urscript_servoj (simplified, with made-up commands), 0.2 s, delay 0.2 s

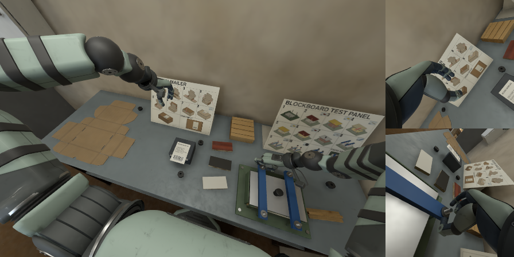R joints 120 21 -16 102 -45 -19 -87, 444 -233 86, 0 5 -100, 25 97 4, 21, tips 13 16 91, 14 62 92, 6 37 60, -9 35 53. L joints 161 47 37 118 51 -10 -34, 484 243 349, 1 0 -100, -99 17 -1, 36, tips 12 -15 104, 20 -63 105, 6 -63 105, -8 -34 55. Torso joints 820. Base. Head 17 53. Camera 126 22 695, 58 18 -80, 29 -96 0
right: servoj([2.0972, 0.3639, -0.2732, 1.7797, -0.7878, -0.3341, -1.5225])
right: rq_move(188)
right: set_thumb([0.013, 0.016, 0.091])
right: set_index([0.014, 0.062, 0.092])
right: set_middle([0.006, 0.037, 0.060])
right: set_ring([-0.009, 0.035, 0.053])
left: servoj([2.8022, 0.8213, 0.6433, 2.0641, 0.8880, -0.1755, -0.5926])
left: rq_move(142)
left: set_thumb([0.012, -0.015, 0.104])
left: set_index([0.020, -0.063, 0.105])
left: set_middle([0.006, -0.063, 0.105])
left: set_ring([-0.008, -0.034, 0.055])
set_torso([0.820])
set_base([0.000, 0.000, 0.0000])
set_head([0.2971, 0.9188])

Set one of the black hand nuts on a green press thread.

right: servoj([2.1419, 0.3580, -0.2872, 1.8041, -0.7878, -0.3499, -1.5134])
right: rq_move(190)
right: set_thumb([0.014, 0.016, 0.090])
right: set_index([0.013, 0.063, 0.091])
right: set_middle([0.006, 0.037, 0.061])
right: set_ring([-0.008, 0.034, 0.055])
left: servoj([2.8039, 0.8231, 0.6428, 2.0660, 0.8888, -0.1751, -0.5927])
left: rq_move(143)
left: set_middle([0.006, -0.064, 0.105])
set_base([0.000, 0.000, -0.0001])
